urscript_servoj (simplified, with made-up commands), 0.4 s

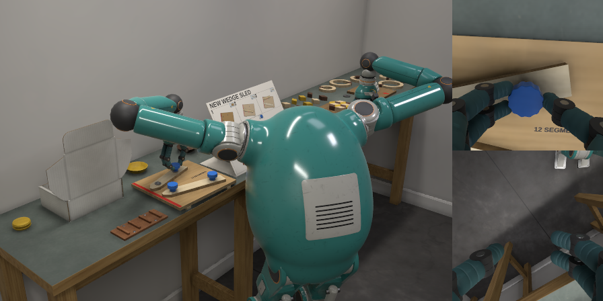R joints 137 118 -100 127 111 -98 -54, 318 -398 168, 0 0 -100, 0 100 0, 49, tips 0 -34 146, 12 32 147, -12 32 147. L joints 53 109 -34 131 -76 78 -15, 340 361 63, 0 0 -100, 52 -86 0, 28, tips 0 23 145, 12 -23 146, -12 -23 146. Torso joints 437. Base. Camera -1369 654 865, 88 -25 -40, -28 -96 0
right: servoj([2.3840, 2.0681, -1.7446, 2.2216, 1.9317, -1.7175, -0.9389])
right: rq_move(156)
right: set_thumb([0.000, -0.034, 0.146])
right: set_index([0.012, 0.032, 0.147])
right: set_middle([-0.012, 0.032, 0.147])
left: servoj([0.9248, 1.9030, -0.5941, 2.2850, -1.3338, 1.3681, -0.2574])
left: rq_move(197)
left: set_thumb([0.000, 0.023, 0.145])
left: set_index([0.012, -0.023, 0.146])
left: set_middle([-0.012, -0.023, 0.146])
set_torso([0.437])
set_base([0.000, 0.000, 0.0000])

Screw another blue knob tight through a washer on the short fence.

right: servoj([2.3845, 2.0669, -1.7442, 2.2219, 1.9322, -1.7177, -0.9373])
right: set_thumb([0.000, -0.033, 0.146])
right: set_index([0.012, 0.033, 0.147])
right: set_middle([-0.012, 0.033, 0.147])
left: servoj([0.8990, 1.9141, -0.5767, 2.2845, -1.3245, 1.3569, -1.2312])
left: rq_move(228)
left: set_thumb([0.000, 0.015, 0.143])
left: set_index([0.012, -0.016, 0.144])
left: set_middle([-0.012, -0.018, 0.145])
set_base([0.000, 0.000, -0.0002])
